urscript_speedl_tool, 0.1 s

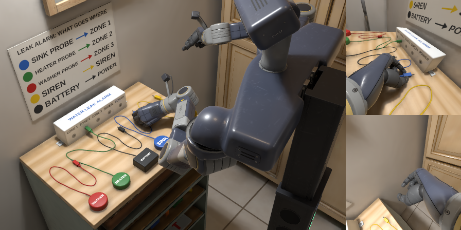R 36 847 1351, -66 72 20, 29 0 96, 12, tips 15 27 124, 15 66 125, 6 44 74, -10 40 66, -22 39 60. L -162 1057 1180, -51 68 53, 77 8 63, 1, tips 15 -35 124, 16 -58 125, 6 -44 69, -10 -40 60, -21 -40 55. Base. Camera 1072, -1 67 74, 100 2 0

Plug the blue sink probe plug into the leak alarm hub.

speedl(in_tool([0.000, 0.000, 0.000, 0.00, 0.00, 0.00]), a=5) # right
rq_move(222) # right
set_thumb([0.000, 0.000, 0.000]) # right
set_index([0.000, 0.000, 0.000]) # right
set_middle([0.000, 0.000, 0.000]) # right
set_ring([0.000, 0.000, 0.000]) # right
set_little([0.000, 0.000, 0.000]) # right
speedl(in_tool([0.012, 0.001, -0.007, 0.00, 0.00, 0.00]), a=5) # left
rq_move(255) # left
set_thumb([0.000, 0.000, 0.000]) # left
set_index([0.000, 0.000, 0.000]) # left
set_middle([0.000, 0.000, 0.000]) # left
set_ring([0.000, 0.000, 0.000]) # left
set_little([0.000, 0.000, 0.000]) # left
set_base([0.000, 0.000, 0.00])
